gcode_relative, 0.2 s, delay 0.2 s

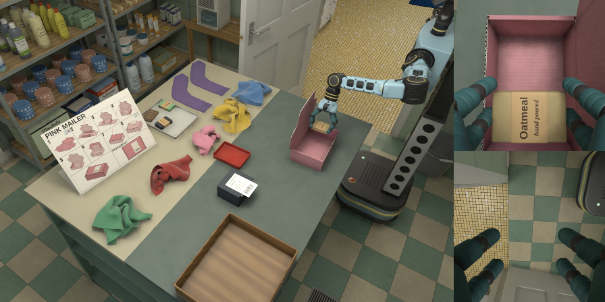R 80 -586 72, 0 0 -100, -5 100 0, 57, tips 18 -37 131, 19 36 131, -19 37 131, -19 -37 131. L 332 590 140, -3 42 -91, 100 5 0, 65, tips 19 41 131, 19 -40 131, -19 -44 131, -19 44 131. Base. Camera 67 1825 1233, 36 -58 -73, -84 -54 1

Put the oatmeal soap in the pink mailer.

T1 G91 G1 X0.3 Y0.2 Z0.1 A0.0 B0.0 C0.0 S57.4
T2 G91 G1 X0.8 Y0.1 Z-28.1 A0.0 B0.0 C0.0 S64.4
